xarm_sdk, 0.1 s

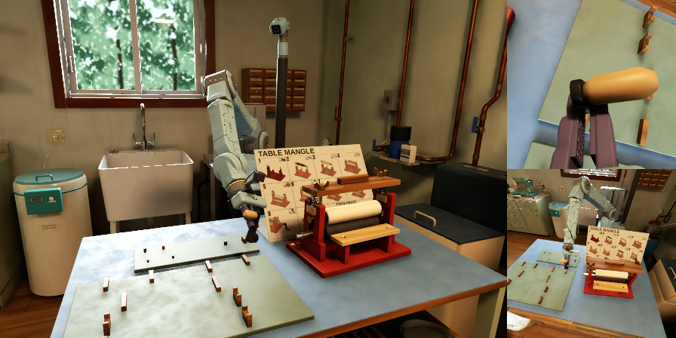R 697 -233 119, 79 8 -61, 38 -84 39, 6. Base. Camera 1434 -496 454, -91 33 -23, 34 94 1
arm.set_servo_cartesian([697.4, -233.3, 119.4, 147.6, -43.6, 48.2])
arm.set_gripper_position(70)
base.move(0.0, 0.0, 0.0)

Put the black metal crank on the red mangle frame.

arm.set_servo_cartesian([706.8, -228.4, 122.0, 162.2, -51.8, 27.7])
arm.set_gripper_position(2)
